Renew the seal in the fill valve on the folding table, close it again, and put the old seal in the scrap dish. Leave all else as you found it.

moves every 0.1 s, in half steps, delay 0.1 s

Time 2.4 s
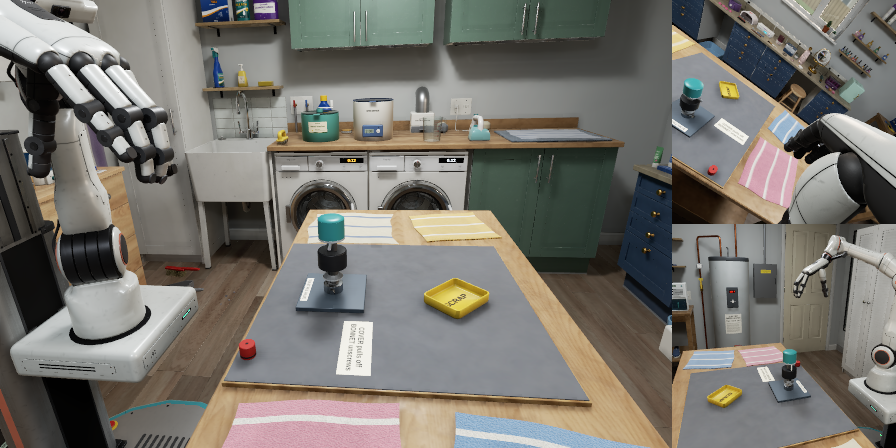C521 R425523369499600500599501487136t521485675i530648677m506649678r482650673l460647646e360500456

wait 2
Ri501500500m501500500r500485502l500497502
Ri503500500m502500500r501441491l502469509
Rm503500500r502416458l509424494
Ri503501500r503428424l511413455
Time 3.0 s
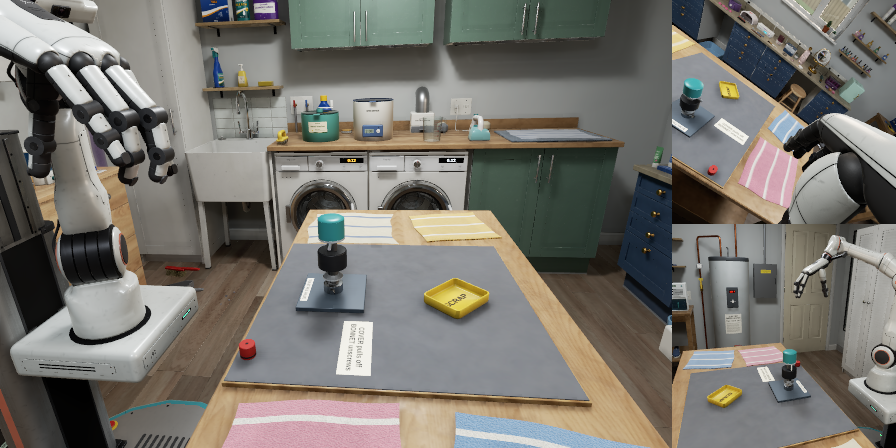C521 R425523369499600500599501487136t521485675i532648677m507649678r483609671l461628653e360500456

Rr501466433l506444432
Rr501494464l502483451
Rl501501480
Rr501500497l500502494
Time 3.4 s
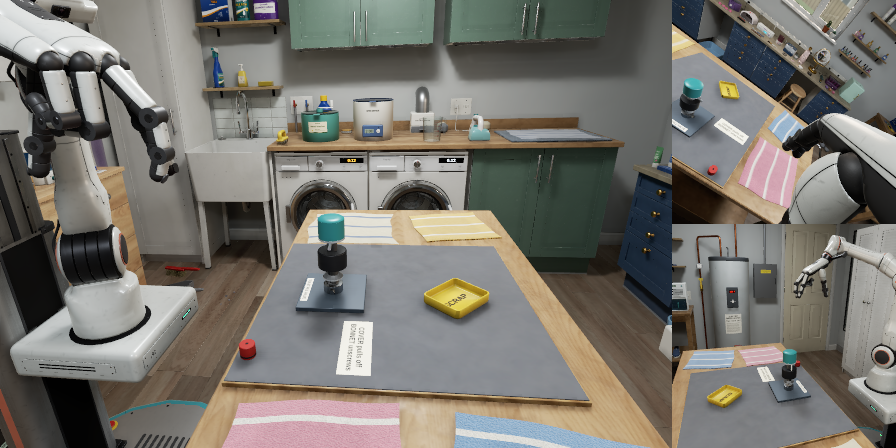C521 R425523369499600500599501487136t521484675i534648677m509649678r485557596l469554591e360500456

Rl501502495
Re498494502
Rl501500498e497486507
Re496478511
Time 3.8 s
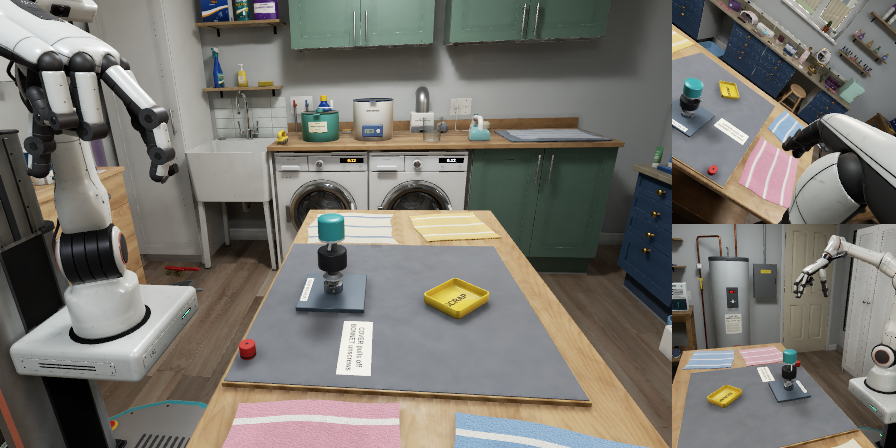C521 R425523369499600500599501487136t521484675i534648677m509649678r486557594l470556585e360500456

R500502502r500501500e496474511
Re496470513
Re496466513
Re496462513
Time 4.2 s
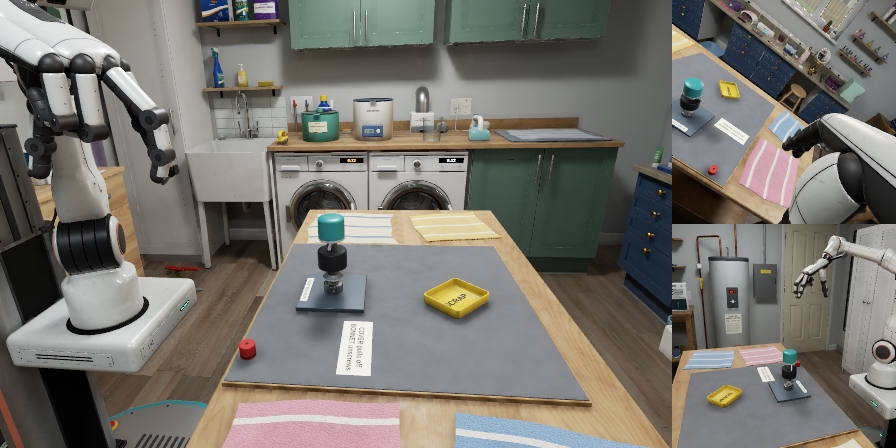C521 R425524369499600500599501487136t521484675i534648677m509649678r486557594l470555585e359494459

Re496460513
Re496460513
Re496464511
R500498500e498464509
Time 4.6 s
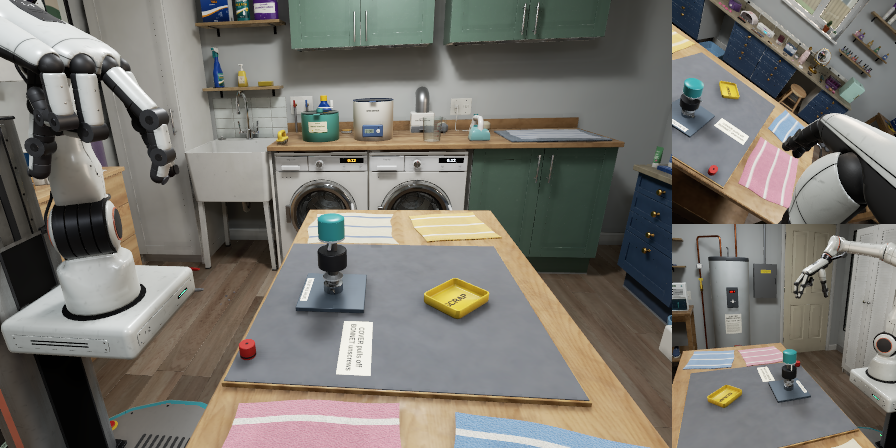C521 R425524369499600500599501487136t521484675i534648677m509649678r486557594l470555585e358486461

Re498468509
Re497472507
R498498502e497478507
Re499484504
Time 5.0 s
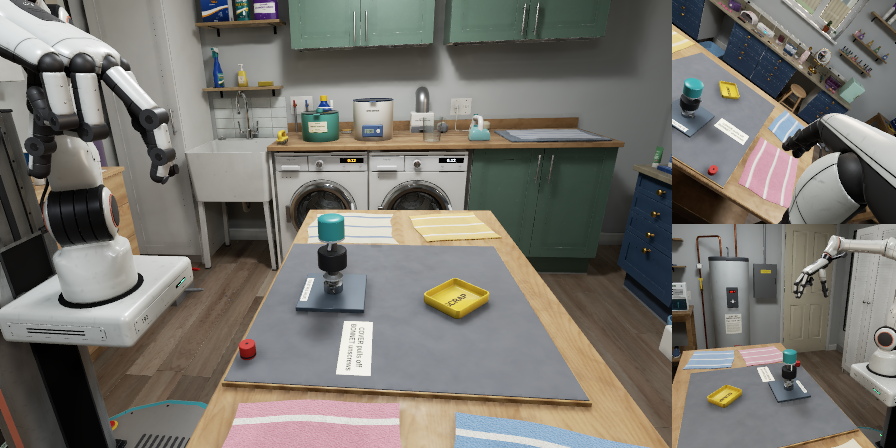C521 R425524369499600500599501487136t521484675i534648677m509649678r486557594l470555585e358479463

hold
hold
hold
hold
R515502505500502500500t500504501i500495501m500496500
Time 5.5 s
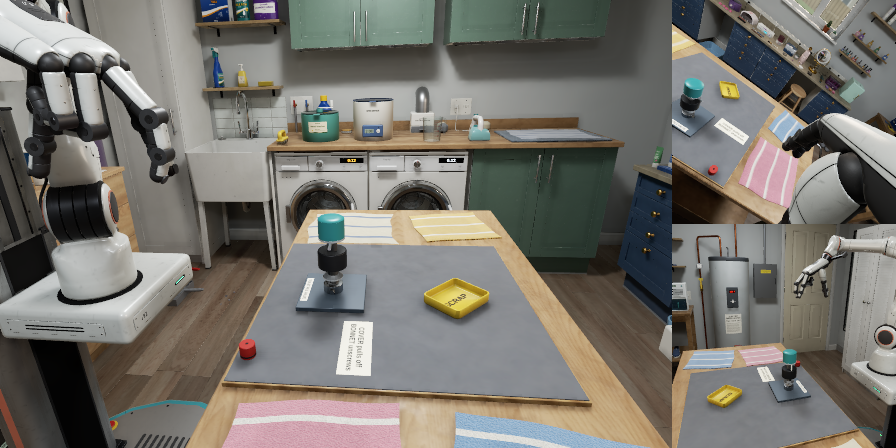C521 R424524369499600500599501487136t521484675i534648677m509649678r486557594l470555585e358477463

R532510510500504500500t500505501m500495500
R559520520500506500500t500504501i500496500m500495500
R579526530500508498500t500505500i500502498m500495500
R588530539500510498500t500504500i500505498m500496500
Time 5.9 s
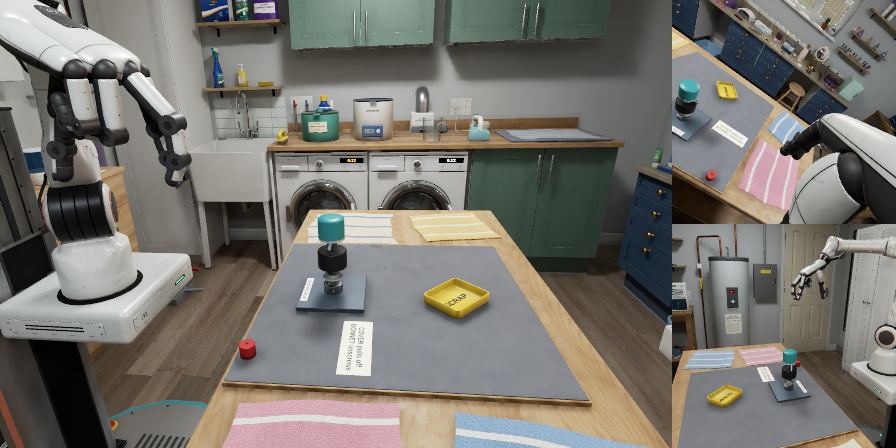C521 R432526371499600500599501484130t521489676i533637680m509644678r486557594l470555585e356477463

R589530542498510498500
R588532549498510498500
R587532555499510496500
R580534560499510496500t500503501i501509498m500499500
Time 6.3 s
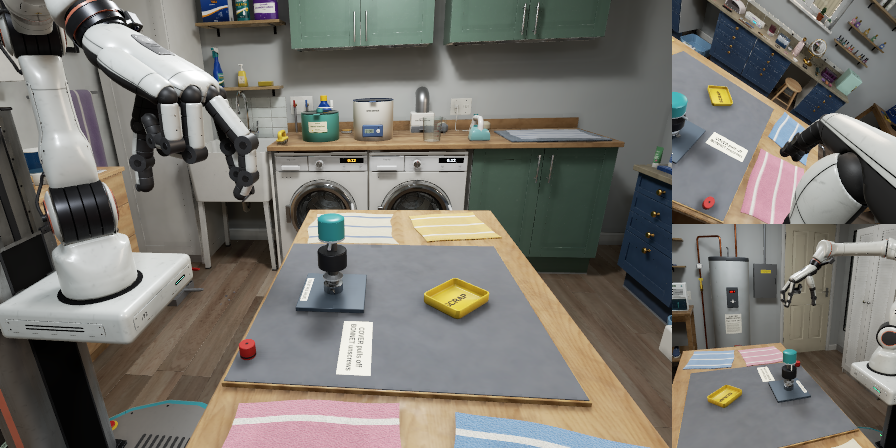C521 R449532378498600500597502478124t522493676i533636681m509641678r486557594l470555585e353477461

R575532565499510496500t500507502i501507498m500496500r500500498l500500498
R570532570499510496500t500499500i501505498m500499500r500500501l501500500
R565532575499510496500i500502498m500501500r500500501l500500501
R560534582500510498500i500503498r500500501l500500501
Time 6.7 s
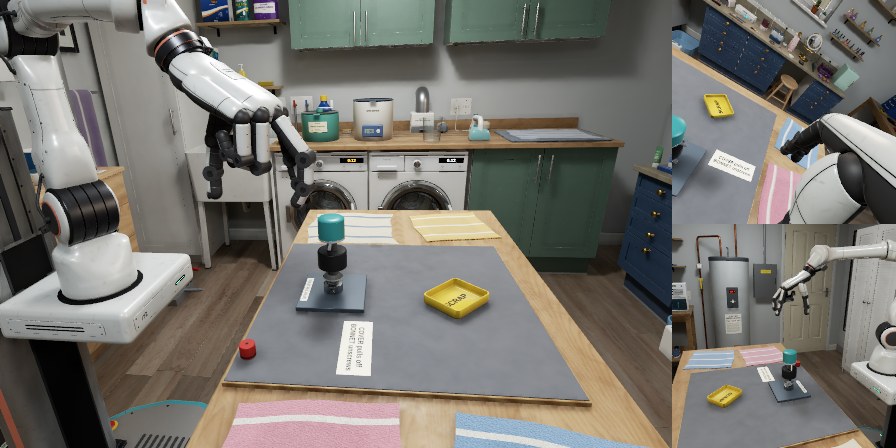C521 R466539392499600500595501470120t522497678i533640680m509639678r486557593l470555584e351476457

R552534586500510498500i500505498
R545534589502508498500i501506497
R539532592502508498500
R532532594502510498500t500506501i501508498m500497500r500500499l501500499
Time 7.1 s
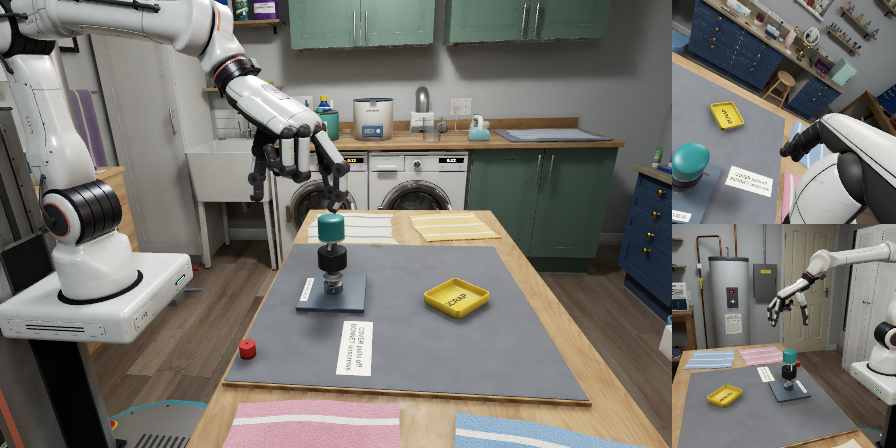C521 R480548412499600500593501462124t521493677i533636681m509640678r486557594l469555585e351476454

R526534597502510498500t500514502i500504499m500493500r500500496l501501496
R520532596500508498500t500521502i500499500m500490500r500500496
R517530590500508500500t500495499i500500499m500503500r500500501l500500501
R510522565502506500500i500501498
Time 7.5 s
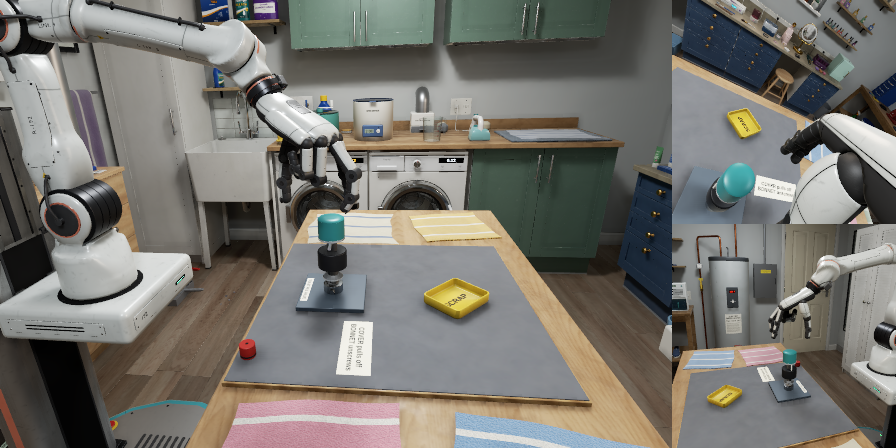C521 R487555433500600499589500455110t522505678i533639680m509634678r486557590l470556581e353476450

R505514540504504499500
R501504518
R499500504t500498500
hold
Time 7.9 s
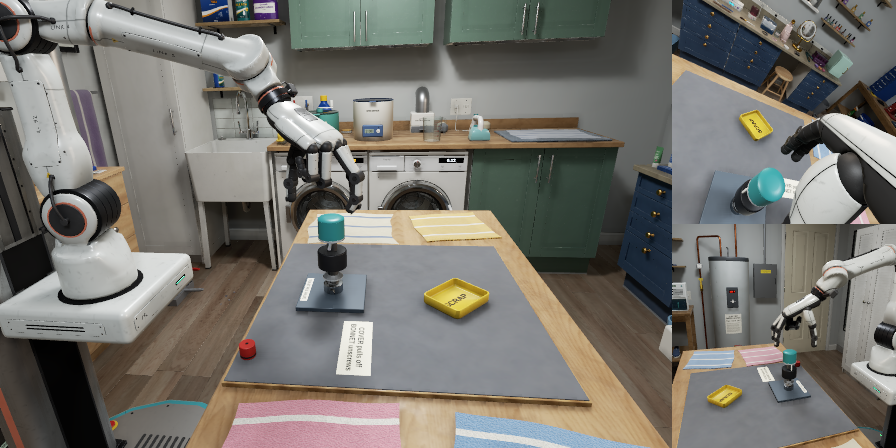C521 R488559444500600499588500452125t521494677i534640678m509640678r486557593l470556584e356476449

R498498498500500500500
hold
hold
hold
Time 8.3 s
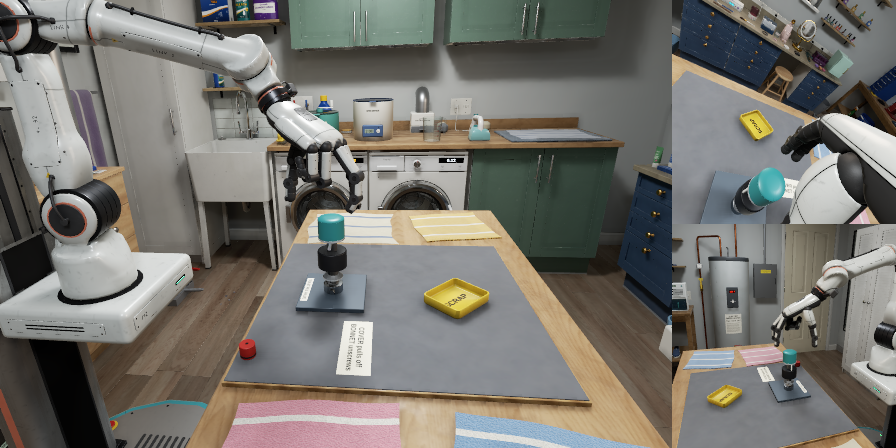C521 R488559444500600500588500452126t521493677i533640678m509640678r486557593l470556584e356476449

hold
hold
R498498498
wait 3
R509510492t500505500i500494500m500494500
R516520487t500511500i500488500m500489500
R520532486t500511500i500488500m500488500
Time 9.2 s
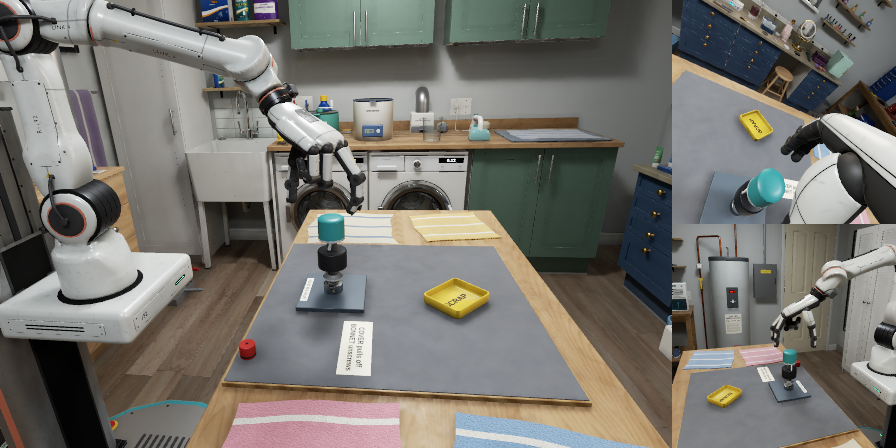C521 R489559443500600500588500452124t521494677i533639678m509639678r486557593l470556584e356476449

R520538488t500511500i500488500m500488500
R513540492t500511500i500488500m500488500
R505536495t500511500i500488500m500488500
R499528496t500510500i500488500m500488500
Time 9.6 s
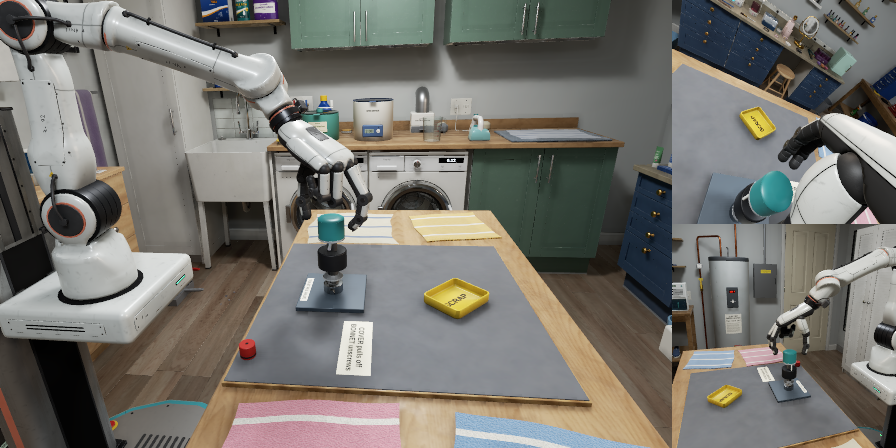C521 R493568441499600500588500452089t522510677i533620678m509621678r486557593l470556584e363475450

R498516498t500509500i500488500m500488500
R498506500t500510500i500488500m500488500
Rt500509500i500488500m500488500
Rt500510500i500488500m500488500
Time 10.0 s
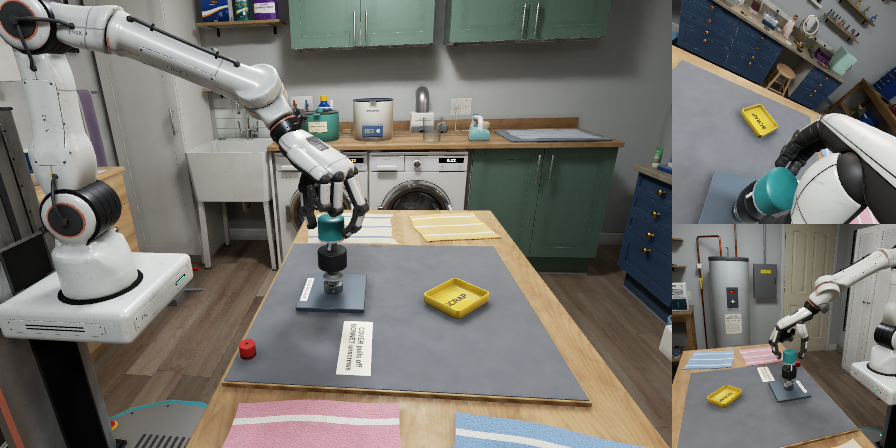C521 R493572441500600500588500452062t522522677i533605678m509606678r486557593l470556584e364475450

Rt500510500i500488500m500488500
Rt500511500i501500500m500490500
Rt500508498i499495498m500497498
R498500498t502528493i498485496m500489495r500501497l501500497
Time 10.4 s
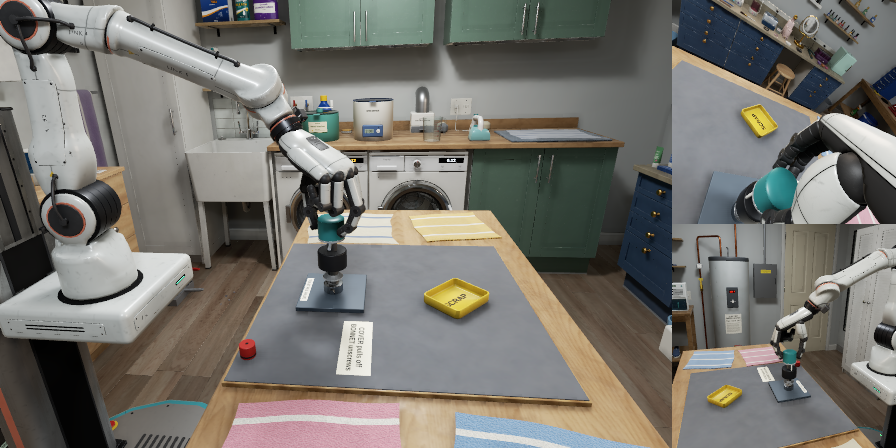C521 R493572441500600500588500452048t521528678i534599679m509596679r486557593l470556584e364475450

R498494498t504546484i497475492m499479490r500500496l501501496
R500458498t505551482i497473492m499476490r500500496
R500422500t505552481i496470491m499474489r500500496l501501496
R498426500r500500496
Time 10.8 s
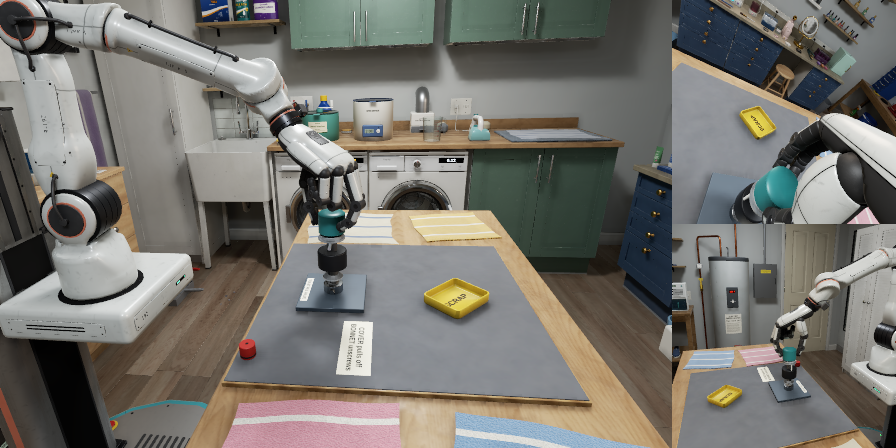C521 R493569441500600500588500452044t521531676i534598678m508596677r486557590l470556581e363475450

R498460500r500501496l501501497
R500484500r500501496l500501497
Rt505546485i496473492m500478492r500501496l500501497
Rt504539488i497477493m500481493r499501496l500501497
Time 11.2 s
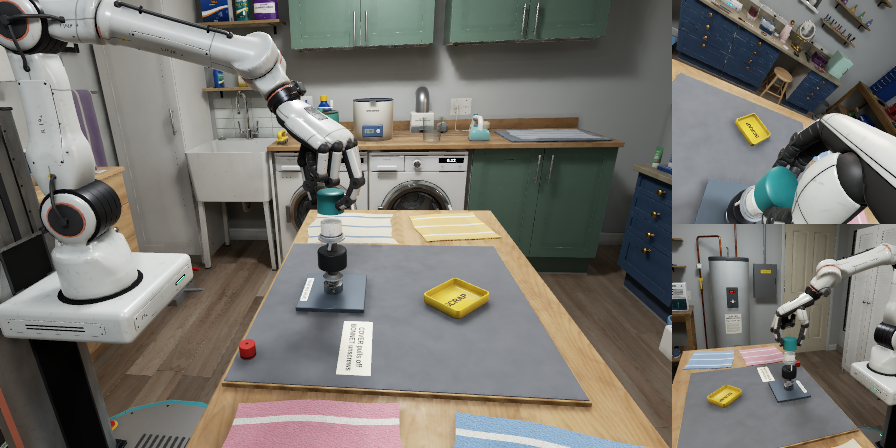C521 R493558441500600500588500452044t521531677i534598678m508595677r486558584l470558576e360475450

Rt504537489m500482493r499501496l500501497
R500498498i497477494l500501497
R502492500500504500500r500502498l500501498
R509486502500510500500
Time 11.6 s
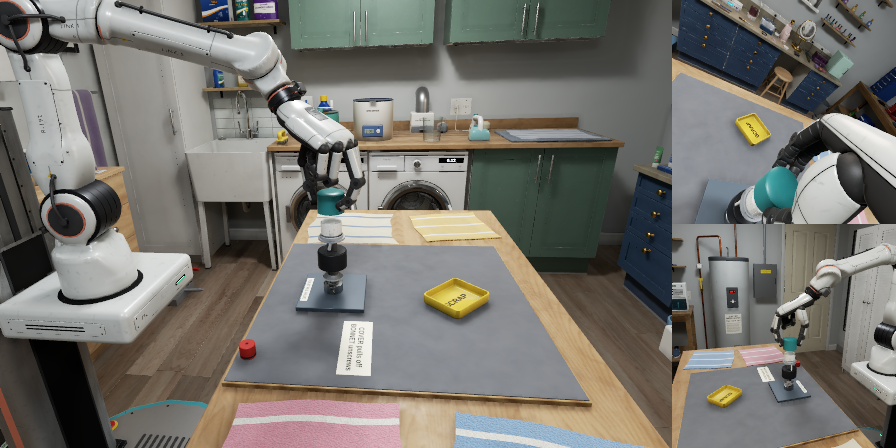C521 R493558441500600500587500452045t521530676i535598678m509595678r486559580l469559573e361475450

R529488513500518500500
R553496521500526500500t505543487i496475492m499480492r499501499
R573512529500532502500t506548484i495472491m499477491
R585522533500534502500t506552481i495470490m499475489
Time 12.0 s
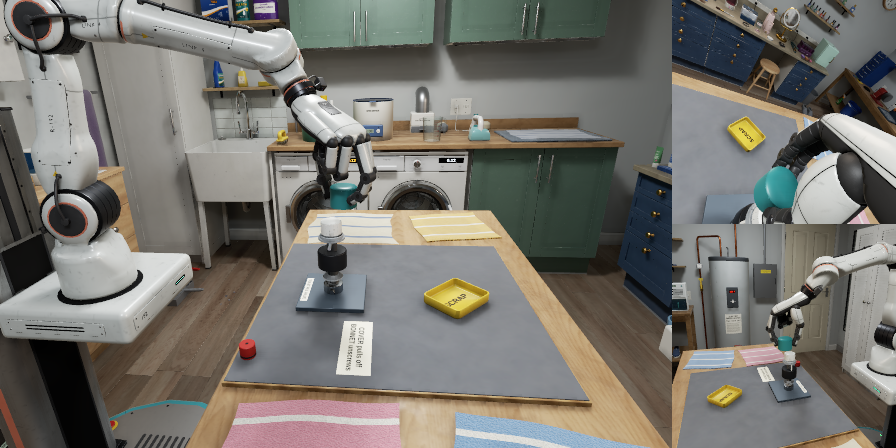C521 R502556444500600500578500438044t521530676i535597678m509595678r486560579l469560572e369476450

R586532535500534500500r500501500
R581540534500534498500t506552481
R564550527500534498500
R551562521500534500500
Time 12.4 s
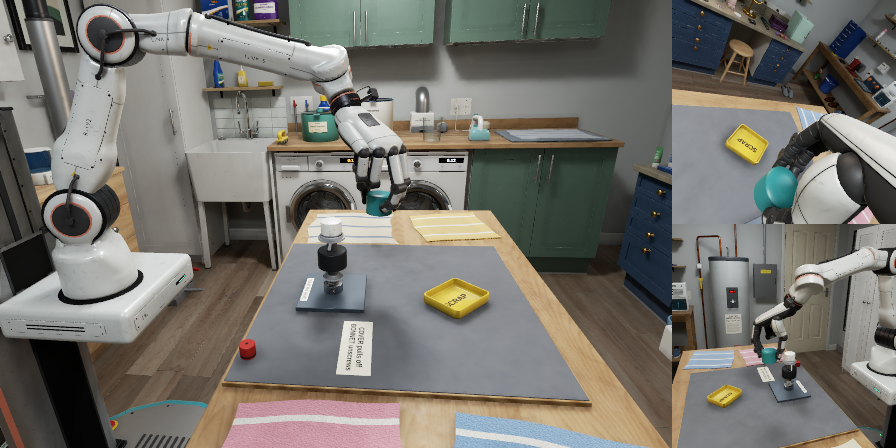C521 R521564452500600500559501419044t521530676i535597678m508595678r486561579l469560572e394482455

R533576514500534500500
R515588505500534498500
R504594501500534498500
R500598500500532498500
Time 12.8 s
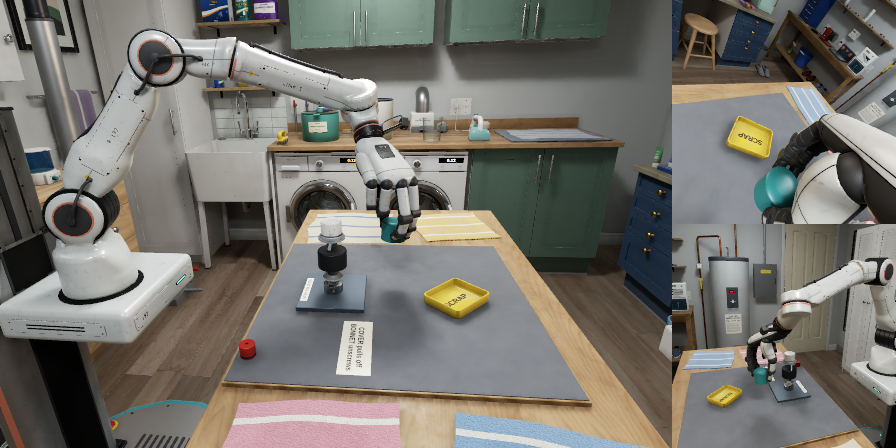C521 R527582454500600500535501406044t521530676i535597678m508595678r486561579l469560572e412491460

R498590498498530500500
R496576499500526500500
R498554498500518500500
R497536496500510500500
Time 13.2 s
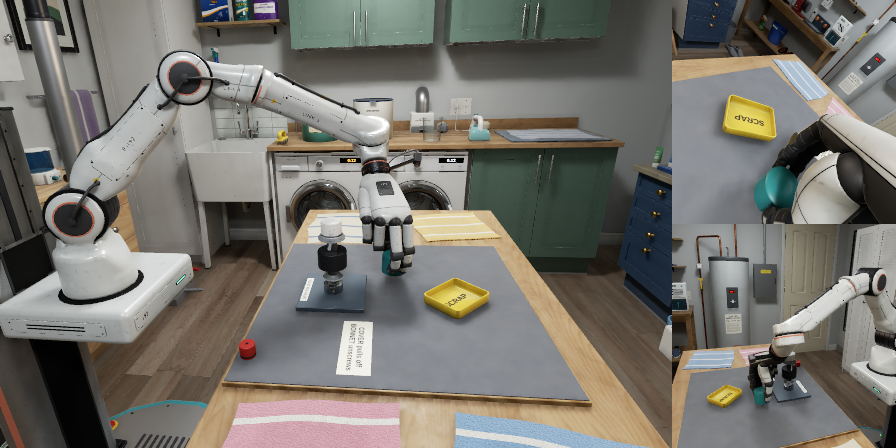C521 R527601455500600500514500401044t521530676i535597678m508595678r486561579l469560572e423501463

R498524498
R498518498t506550483i495471491m499477491
Rt506543486i496474492m500480492r500501499l500500499
Rt506540488i496476493m500482493
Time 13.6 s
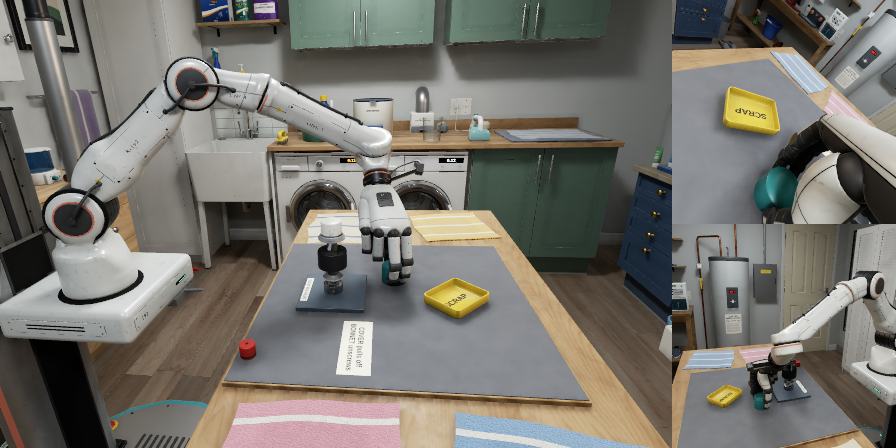C521 R528606455501600500511500401044t521530677i534597678m508595678r486561579l469560572e425503464

Rt506545485i497473492m500480492
Rt506551482i496471490m499477490l501500501
Rt504541488i497477493m500482493
Rt501514497i498492498m500494498l500500501
Rt500499500i500501500m500501500l500500499
R498502498t500499500i500502500m500501500
Rt500499500i500502500m500502500
R496496499t500499500i500502500m500502500
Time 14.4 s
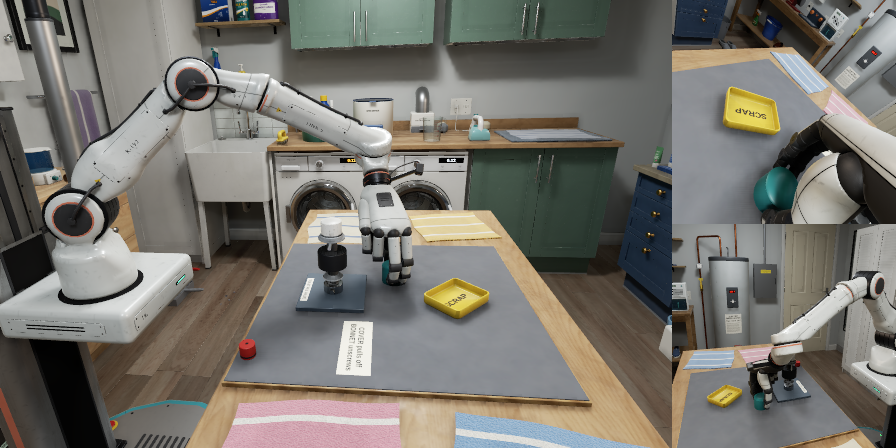C521 R528606455500600500511500401049t522527677i534599678m508596678r486562579l468560571e426504464

R496490499t500496500i500505500m500507500r500499502l500499502
R498480498500504500500t500492500i500510500m500512500r500496505l501498504
R498470498500508500500t500490500i500514500m501516500r500496510l502497509
R500450498500516500500t500488500i500515500m501517500r500498506l501498505
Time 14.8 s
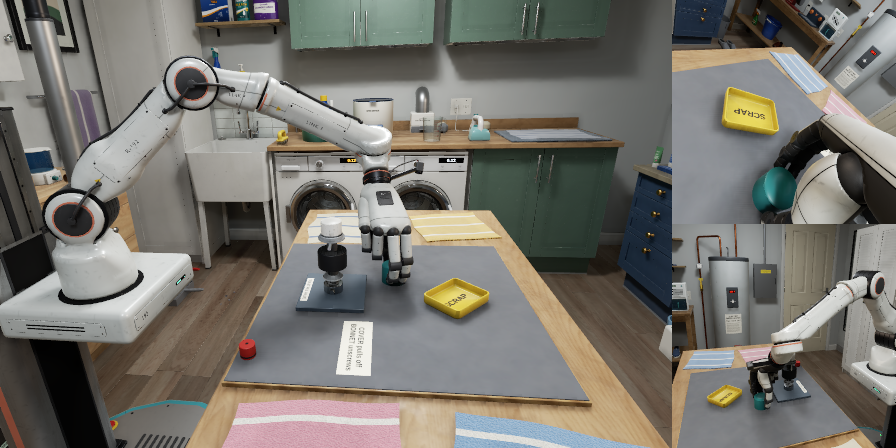C521 R527604455500600500510500401059t522524677i534605678m508603678r486560581l468559573e425503464

R500428498500522500500t500487500i500515500m500516500r500499503l501498508
R498410498500528502500t500491500m500511500r500500503l501499506
R495404497500532502500
R487404494500532502500r500500503
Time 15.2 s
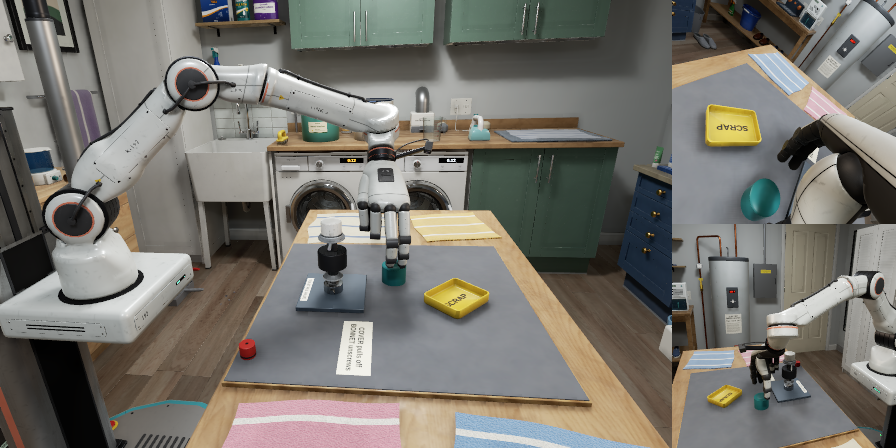C521 R527590455500600500494500400093t521509677i534623679m509623678r486557588l469555582e426504464

R473410489500532502500r500500503
R456420482500534502500r500500503
R441430476500536502500r500500503
R425440471500534502500
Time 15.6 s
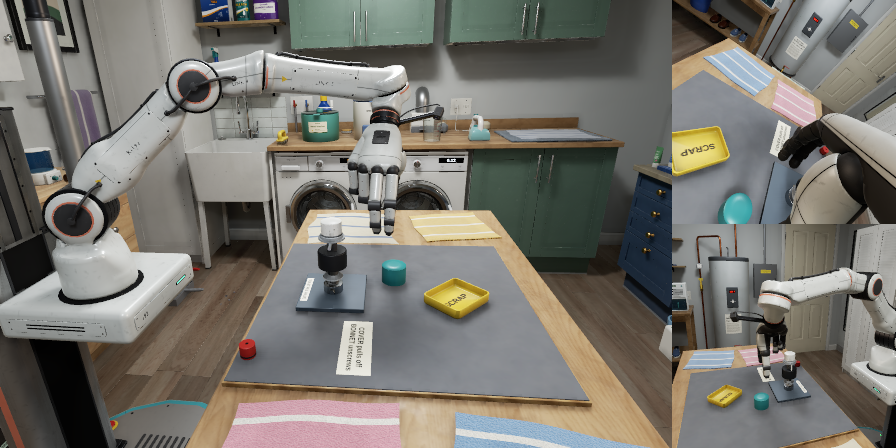C521 R522571452501600500469500405096t521508677i534625678m509625678r486557592l470556584e426504463

R417452467500534502500
R412460465498534502500
R417470467499534504500
R430492472501534504500
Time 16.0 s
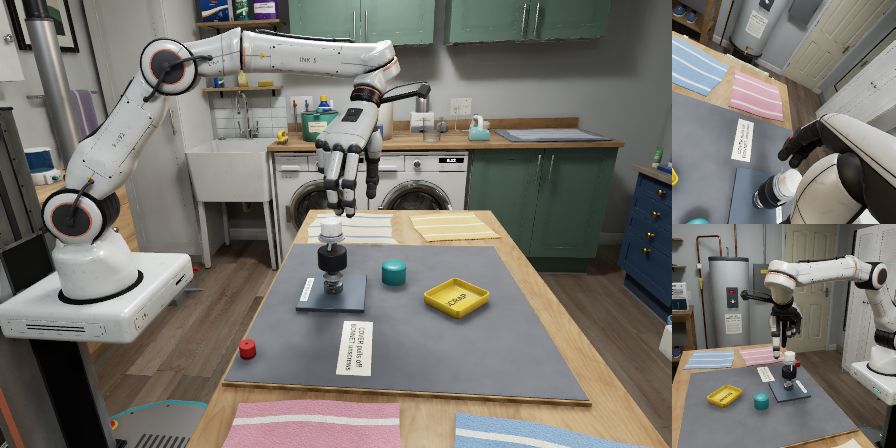C521 R505559446502600500446501416096t521508677i534625678m509625678r486557594l470556584e416494458

R447512479501530504500
R469522487499522504500
R487522494499514504500
R493514497
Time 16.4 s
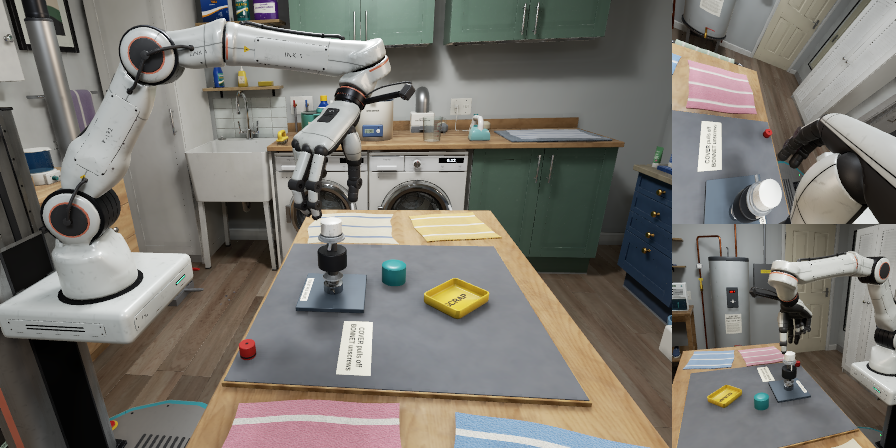C521 R494560442501600500429501430096t521508677i534625678m509625678r486557594l470556584e412491455

hold
R496498499
hold
R498500498t500503500i500499500m500497500
R495508497t500508500i500493500m500492500
